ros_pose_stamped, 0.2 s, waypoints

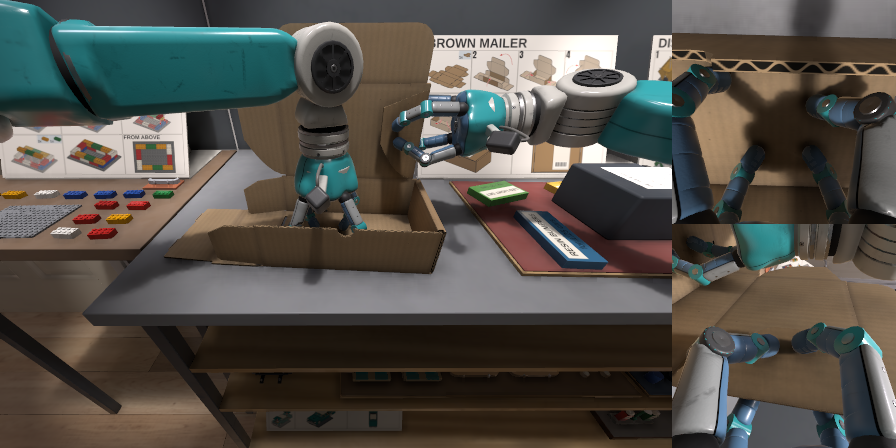R 526 -90 143, 20 96 -18, 71 -1 71, 15, tips 0 -14 119, 17 0 119, 0 15 119, -15 0 120. L 458 12 13, 0 -1 -100, -68 73 -1, 48, tips 0 30 121, 56 0 122, 0 -31 121, -30 0 120. Base. Head 0 36. Camera 162 0 240, 81 0 -58, 0 -100 0
right_pose: {position: {x: 0.5258, y: -0.0900, z: 0.1430}, orientation: {x: -0.359, y: -0.679, z: -0.614, w: 0.180}}
right_gripper: {position: 0.0152}
right_thumb: {thumb_x: 0.0000, thumb_y: -0.0140, thumb_z: 0.1190}
right_index: {index_x: 0.0171, index_y: 0.0000, index_z: 0.1191}
right_middle: {middle_x: 0.0000, middle_y: 0.0146, middle_z: 0.1192}
right_ring: {ring_x: -0.0148, ring_y: 0.0000, ring_z: 0.1195}
left_pose: {position: {x: 0.4583, y: 0.0123, z: 0.0128}, orientation: {x: 0.364, y: -0.931, z: 0.006, w: 0.004}}
left_gripper: {position: 0.0484}
left_thumb: {thumb_x: 0.0000, thumb_y: 0.0304, thumb_z: 0.1205}
left_index: {index_x: 0.0559, index_y: 0.0000, index_z: 0.1217}
left_middle: {middle_x: 0.0000, middle_y: -0.0314, middle_z: 0.1210}
left_ring: {ring_x: -0.0304, ring_y: 0.0000, ring_z: 0.1204}
base: {forward: 0.0000, left: 0.0000, turn_left: 0.000}
head: {pan: 0.001, tilt: 0.620}

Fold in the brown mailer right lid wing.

right_pose: {position: {x: 0.5279, y: -0.0895, z: 0.1415}, orientation: {x: -0.360, y: -0.679, z: -0.614, w: 0.180}}
right_gripper: {position: 0.0204}
right_thumb: {thumb_x: 0.0000, thumb_y: -0.0172, thumb_z: 0.1190}
right_index: {index_x: 0.0196, index_y: 0.0000, index_z: 0.1191}
right_middle: {middle_x: 0.0000, middle_y: 0.0165, middle_z: 0.1192}
right_ring: {ring_x: -0.0166, ring_y: 0.0000, ring_z: 0.1196}
left_pose: {position: {x: 0.4604, y: 0.0184, z: -0.0023}, orientation: {x: 0.369, y: -0.929, z: -0.001, w: 0.000}}
left_gripper: {position: 0.0649}
left_thumb: {thumb_x: 0.0000, thumb_y: 0.0389, thumb_z: 0.1229}
left_index: {index_x: 0.0479, index_y: 0.0000, index_z: 0.1227}
left_middle: {middle_x: 0.0000, middle_y: -0.0391, middle_z: 0.1234}
left_ring: {ring_x: -0.0388, ring_y: 0.0000, ring_z: 0.1228}
base: {forward: 0.0002, left: 0.0000, turn_left: 0.000}
head: {pan: 0.002, tilt: 0.619}
